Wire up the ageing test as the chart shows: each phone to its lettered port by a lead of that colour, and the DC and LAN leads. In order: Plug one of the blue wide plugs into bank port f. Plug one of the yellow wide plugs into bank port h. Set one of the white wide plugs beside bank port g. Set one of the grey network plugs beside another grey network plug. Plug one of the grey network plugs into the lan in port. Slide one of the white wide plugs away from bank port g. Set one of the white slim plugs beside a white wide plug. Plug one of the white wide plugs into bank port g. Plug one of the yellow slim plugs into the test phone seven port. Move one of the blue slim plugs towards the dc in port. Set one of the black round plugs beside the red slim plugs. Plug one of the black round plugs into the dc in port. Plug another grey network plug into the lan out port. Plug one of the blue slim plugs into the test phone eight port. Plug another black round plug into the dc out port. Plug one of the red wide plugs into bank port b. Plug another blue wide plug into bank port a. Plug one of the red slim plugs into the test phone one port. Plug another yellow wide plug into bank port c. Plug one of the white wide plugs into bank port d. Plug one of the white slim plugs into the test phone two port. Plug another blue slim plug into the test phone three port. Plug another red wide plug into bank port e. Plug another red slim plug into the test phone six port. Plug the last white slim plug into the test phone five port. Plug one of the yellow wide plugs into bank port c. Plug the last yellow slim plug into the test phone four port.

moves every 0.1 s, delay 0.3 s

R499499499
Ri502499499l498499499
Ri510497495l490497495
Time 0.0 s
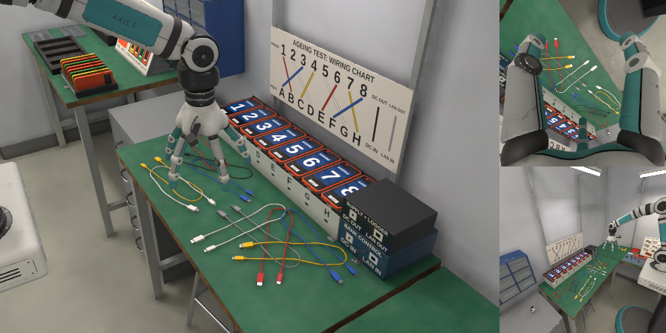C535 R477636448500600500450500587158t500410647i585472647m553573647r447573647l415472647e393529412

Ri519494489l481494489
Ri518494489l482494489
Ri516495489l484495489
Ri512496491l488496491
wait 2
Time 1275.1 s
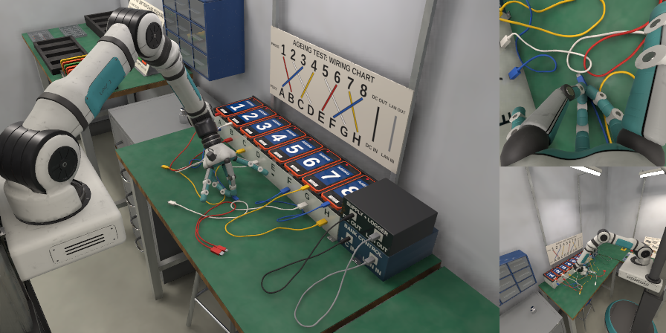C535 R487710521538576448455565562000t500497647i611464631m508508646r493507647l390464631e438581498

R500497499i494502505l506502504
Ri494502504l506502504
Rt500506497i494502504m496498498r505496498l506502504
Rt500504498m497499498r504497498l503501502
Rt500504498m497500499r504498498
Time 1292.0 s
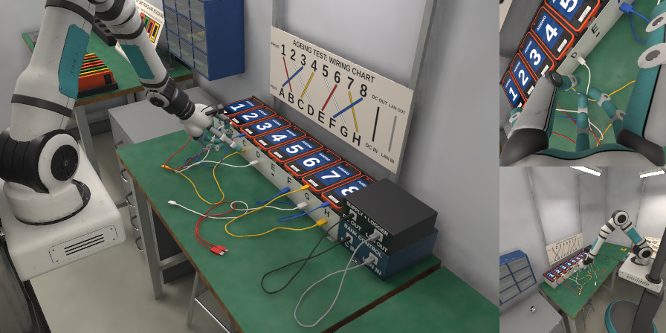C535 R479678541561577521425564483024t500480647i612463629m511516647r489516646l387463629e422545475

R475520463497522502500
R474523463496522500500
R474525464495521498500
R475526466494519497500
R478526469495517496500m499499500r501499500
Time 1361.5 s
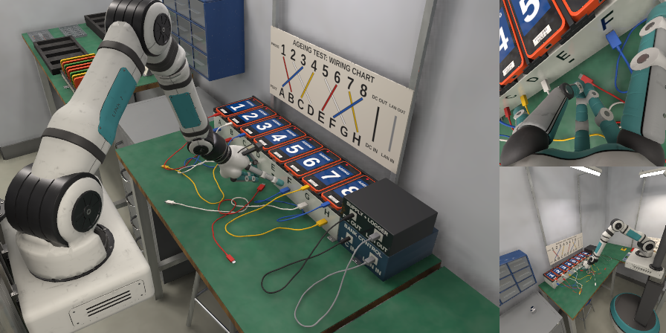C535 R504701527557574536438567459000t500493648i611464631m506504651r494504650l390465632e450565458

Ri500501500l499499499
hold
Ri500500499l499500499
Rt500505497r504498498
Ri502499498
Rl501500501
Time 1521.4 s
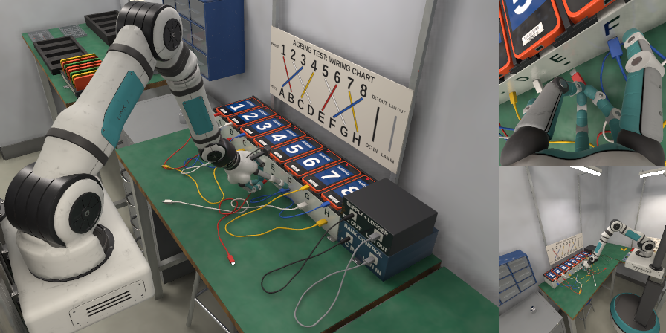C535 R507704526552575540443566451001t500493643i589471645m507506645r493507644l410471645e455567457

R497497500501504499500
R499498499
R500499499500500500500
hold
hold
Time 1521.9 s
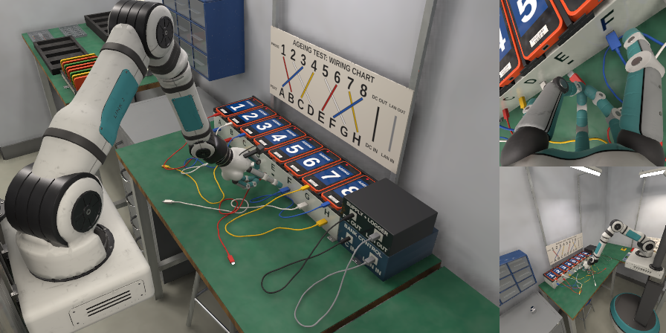C535 R505702527558573537439568460001t500493643i589471645m507505644r493507645l410471645e451567459

hold
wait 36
R502500499503503502500
R504500500505506504500
R505500500507508505500
R506500501507508505500
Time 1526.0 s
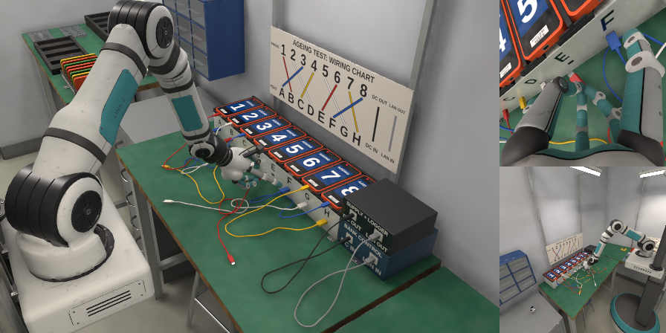C535 R505702527558573537439568460001t500493643i589471645m507505644r493507645l410471645e451567459

R505500501504506503500
R505500500502503501500
R504500500
R503499500
R502499499
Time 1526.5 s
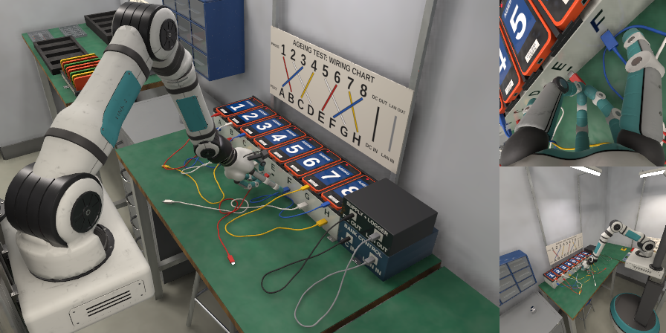C535 R508703528557574537429566475001t500493643i589471645m507505644r493507645l410471645e453568459

hold
hold
hold
hold
hold
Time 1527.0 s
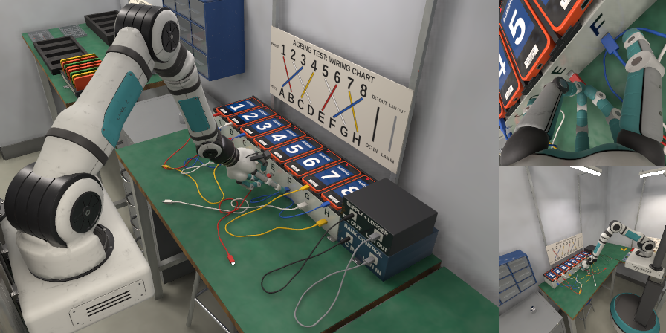C535 R509704529557574537429567476001t500493643i589471645m507505644r493507645l410471645e454569459

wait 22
R500499500
R500500501
R500501501
R500501501
R500501500
R500501500
R500500500
R500500500
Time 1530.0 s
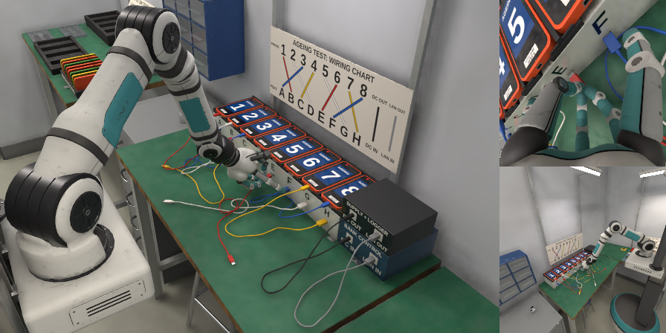C535 R510704530557574537429567476001t500493643i589471645m507505644r493507645l410471645e454570459

hold
R500499500
hold
R500499499
hold
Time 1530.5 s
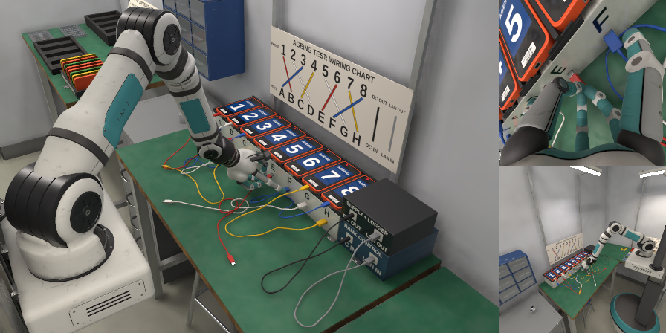C535 R510705530557574537429567476001t500493643i589471645m507505644r493507645l410471645e454571460

hold
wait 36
R500499498500499500500
hold
R500500498501499500500
R500500499501499499500
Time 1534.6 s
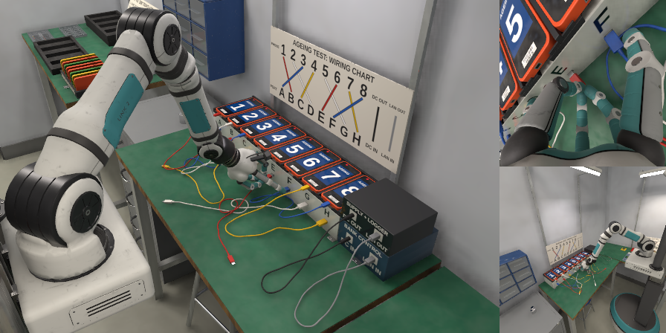C535 R510705530557574537429567476001t500493643i589471645m507505644r493507645l410471645e454571460

R501500499
R500500500
Rr503498498
R500500500
hold
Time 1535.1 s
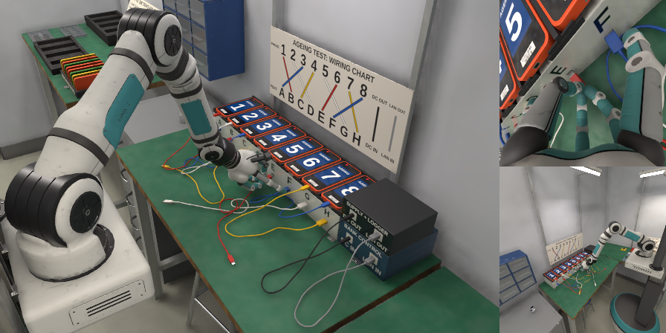C535 R510706530557573538430567475001t500494643i589471645m507506645r493507645l410471645e454571460

R501499499
hold
hold
hold
hold
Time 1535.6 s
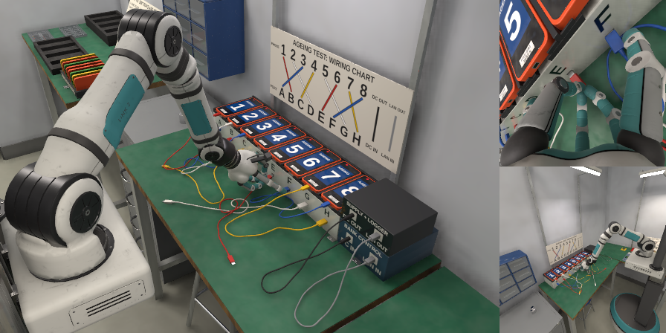C535 R510706530557573538430567475001t500494643i589471645m507506645r493507645l410471645e454572460

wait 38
R500498499500499499500
R500497500
R500497500501499498500
R500497500501498497500
R500497499501498496500
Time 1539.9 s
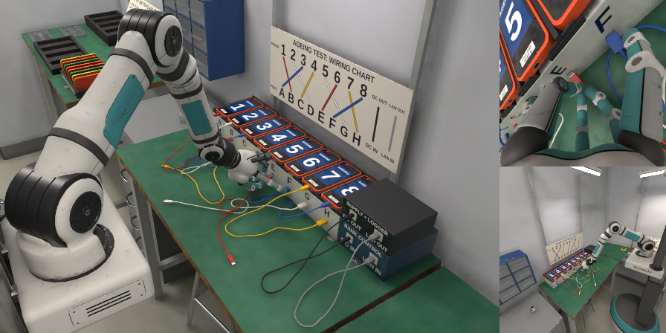C535 R510706530557573538431568474001t500494643i589471645m507506645r493507645l410471645e454571460

R500496500501498496500
R500496500501498495500
R500496500501498495500
R500497500501498495500r504497498
R500497500501499496500
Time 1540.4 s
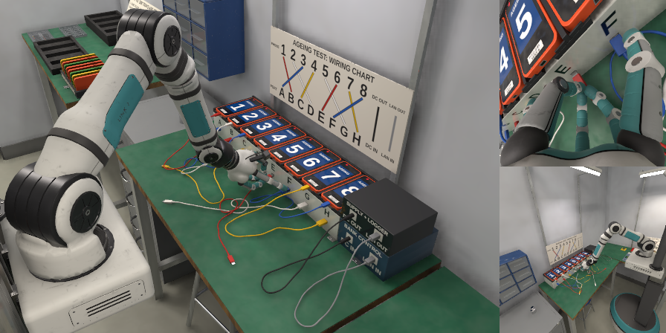C535 R510705531560569541436572473002t500494643i589471645m507506645r493508645l410471645e454572460

R500497500501499497500
R500498499
hold
hold
hold
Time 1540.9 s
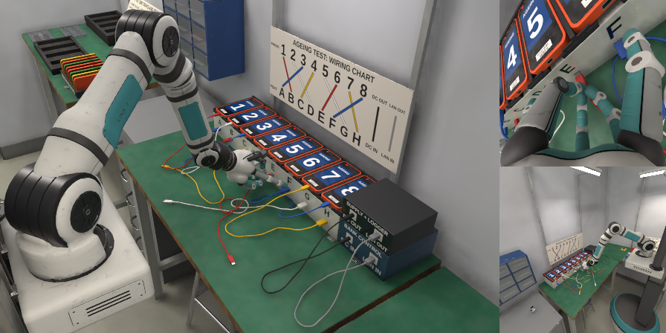C535 R510703531563564544442576472002t500494643i589471645m508507645r493508645l410471645e453572461

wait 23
R501499500502500495500
R501499501503500489500
R502499502504500486500
R504499503505500485500t500499501i501500500m497499499r503498499
R505500503506500485500i504499498l496499498
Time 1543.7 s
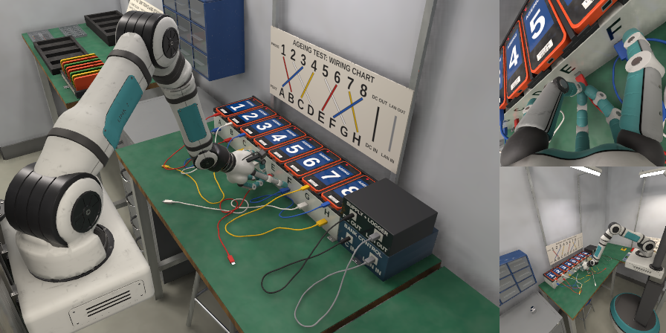C535 R510704531566560545445579473002t500494643i589471645m508507645r493508645l410471645e453573462

R507500504507500485500i506498497l495498497
R508500505507500486500i506498497l494498497
R507500504505500489500l495498498
R508499504504500493500t500501499m496498498r503498498l498499499
R508498504t500502499i498501501m495498498r504498498l502501501
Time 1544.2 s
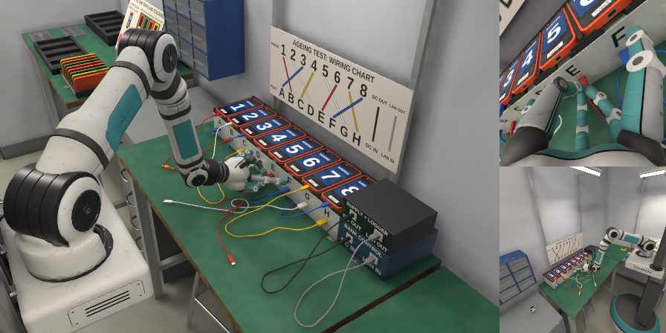C535 R511704532578538549467592481003t500493644i594470643m508507645r493508645l407470643e451583467

Ri496501502l504501502
Ri496501502l505502503
R508497504501501499500i496501502
Ri497501502l504501502
Ri497501501r504498499
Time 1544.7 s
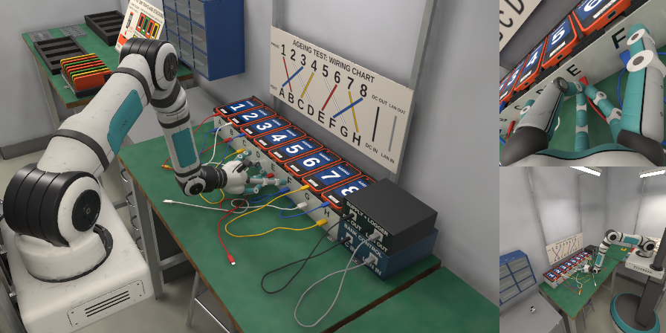C535 R511704532581530551474595484001t500494643i594470643m508506644r492506644l406470643e450588469

Ri498501501
hold
hold
hold
hold
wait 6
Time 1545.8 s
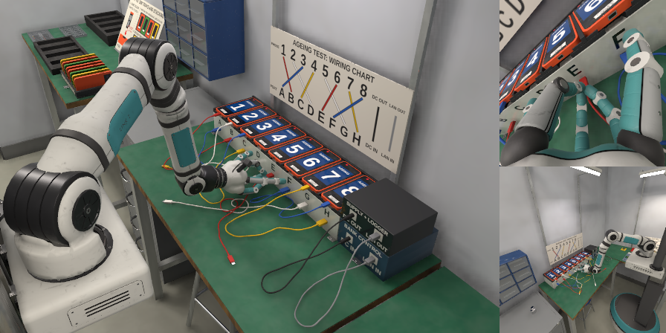C535 R511704532581530550474595483001t500494643i589471645m508505644r493507644l410471645e450588469

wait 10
R507498503501501500500
R505498501500501501500t500499500m497501500r503500500
R502498500499500502500t500501499m496499499r504498499
R500498498498500504500t500495503i524492484m499504502r500503502l477493484
R499498497498500504500t500495503m499505502
R499497498498501503500t500493502m500507502r499506502l484495489
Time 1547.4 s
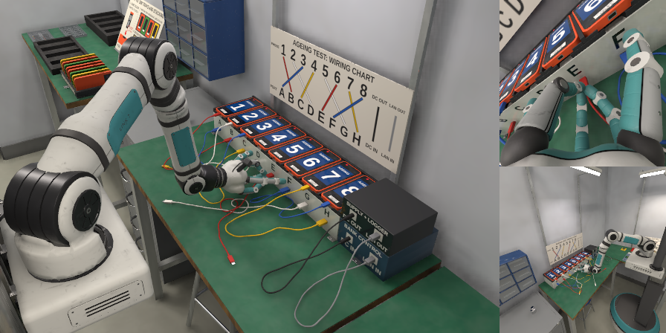C535 R511704532581531550473595483001t500494644i589471645m508506644r493507645l410471645e450587469

R499498498498501503500t500495501m501507502r499506502l494498495
R498498498498500503500t500498500l497499498
R499497497498500503500t500496501m502507501r498506501
R498497497498500504500t500498500m501504500r499502499
R496494496496500507500t500495500m503505500r497502499
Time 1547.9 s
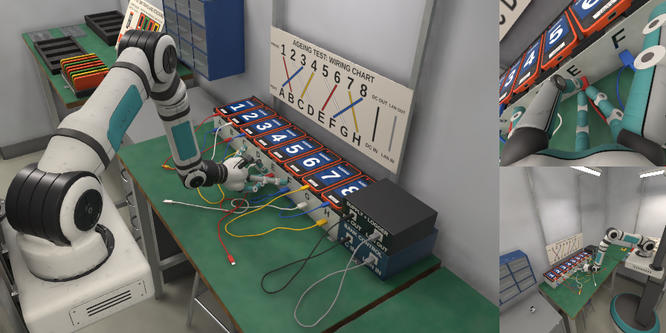C535 R510703532579538548467592480012t500486646i612464630m508511647r492511647l389464631e450583468

R494489495493500511500t500499500m501499499r499499499
R489482491491502514500t500496500m502500499r498502500
R484477486491503516500t500498500r499501500
R479474481493506514500t500496500m502502500r498503500
R478474477495509510500
